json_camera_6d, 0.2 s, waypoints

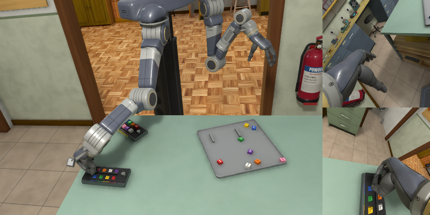R -276 242 1049, 12 82 56, -79 -26 55, 4, tips 19 33 106, 18 59 108, 7 46 63, -10 43 56, -22 42 51. L 494 -230 1381, 12 82 56, -72 -31 62, 96, tips 15 12 123, 21 -106 124, 4 -106 125, -13 -107 122, -28 -104 102. Base. Camera 775, -12 -82 -55
{"right": {"position": [-0.276, 0.242, 1.049], "rotation": [-0.598, 0.508, -0.620, -0.793, -0.262, 0.550], "gripper": 0.004, "thumb": [0.019, 0.033, 0.106], "index": [0.018, 0.059, 0.108], "middle": [0.007, 0.046, 0.063], "ring": [-0.010, 0.043, 0.056], "little": [-0.022, 0.042, 0.051]}, "left": {"position": [0.494, -0.230, 1.381], "rotation": [-0.680, 0.479, -0.555, -0.722, -0.310, 0.618], "gripper": 0.096, "thumb": [0.015, 0.012, 0.123], "index": [0.021, -0.106, 0.124], "middle": [0.004, -0.106, 0.125], "ring": [-0.013, -0.107, 0.122], "little": [-0.028, -0.104, 0.102]}, "base": [0.000, 0.000, 0.000]}

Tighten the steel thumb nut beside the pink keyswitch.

{"right": {"position": [-0.276, 0.241, 1.048], "rotation": [-0.545, 0.521, -0.657, -0.830, -0.222, 0.512], "gripper": 0.002, "thumb": [0.019, 0.033, 0.106], "index": [0.019, 0.058, 0.107], "middle": [0.007, 0.045, 0.064], "ring": [-0.010, 0.043, 0.056], "little": [-0.021, 0.042, 0.051]}, "left": {"position": [0.494, -0.230, 1.382], "rotation": [-0.681, 0.478, -0.555, -0.722, -0.310, 0.619], "gripper": 0.096, "thumb": [0.015, 0.012, 0.123], "index": [0.021, -0.106, 0.124], "middle": [0.004, -0.106, 0.125], "ring": [-0.013, -0.107, 0.122], "little": [-0.028, -0.104, 0.102]}, "base": [0.000, -0.001, 0.001]}
